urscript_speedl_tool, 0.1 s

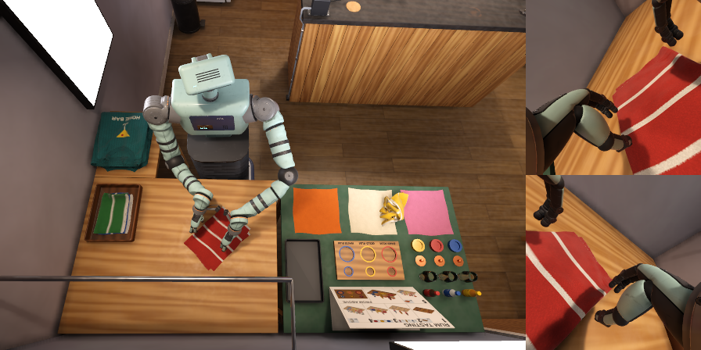R -255 1422 286, -1 100 -4, -50 -4 -86, 44, tips 12 11 104, 18 68 105, 3 68 105. L -110 1425 208, 0 100 -3, 51 2 86, 44, tips 13 -11 104, 18 -68 105, 3 -68 105. Base. Camera 1495, 4 93 37, 100 -4 0

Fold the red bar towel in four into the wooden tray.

speedl(in_tool([0.029, -0.052, 0.051, 0.10, -0.10, 0.49]), a=5) # right
rq_move(114) # right
set_thumb([0.000, 0.000, 0.000]) # right
set_index([0.000, 0.000, 0.000]) # right
set_middle([0.000, 0.000, 0.000]) # right
speedl(in_tool([-0.032, -0.057, 0.051, -0.09, -0.01, 0.61]), a=5) # left
rq_move(114) # left
set_thumb([0.000, 0.000, 0.000]) # left
set_index([0.000, 0.000, 0.000]) # left
set_middle([0.000, 0.000, 0.000]) # left
set_base([0.000, 0.000, 0.00])
